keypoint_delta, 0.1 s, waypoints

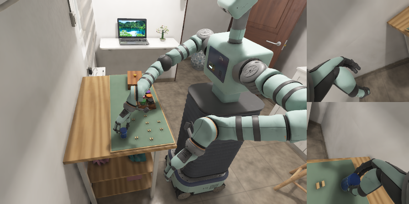R -116 636 594, 0 100 0, -74 0 -67, 30, tips 13 16 105, 20 60 106, 5 59 105. L 110 549 321, 0 100 1, 79 0 61, 50, tips 12 -8 104, 20 -70 105, 5 -70 105. Base. Camera 695, 4 60 80, 100 -6 0

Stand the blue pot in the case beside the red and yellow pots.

R500483504490499490511499509t501512498i499494499m500495498 L499500501506500501498500496t500500500i500500500m500499500 B501501500
